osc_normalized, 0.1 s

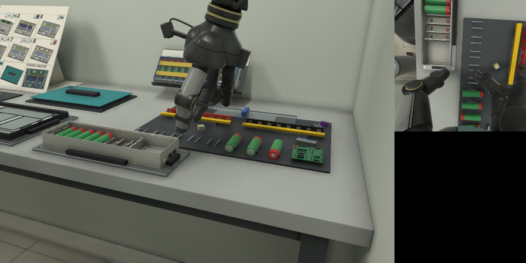R 701 55 74, -21 19 -96, 69 73 -1, 49, tips 0 -37 176, 30 124 157, 0 35 178, -30 125 157. Base. Camera 467 -522 269, 37 86 -34, 92 -39 2

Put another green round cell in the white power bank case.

[0.130, -0.030, -0.019, 0.038, 0.037, -0.007, 0.36, 0.000, 0.000, 0.000, 0.000, 0.000, 0.000, 0.000, 0.000, 0.000, 0.000, 0.000, 0.000, 0.000, 0.000, 0.000]
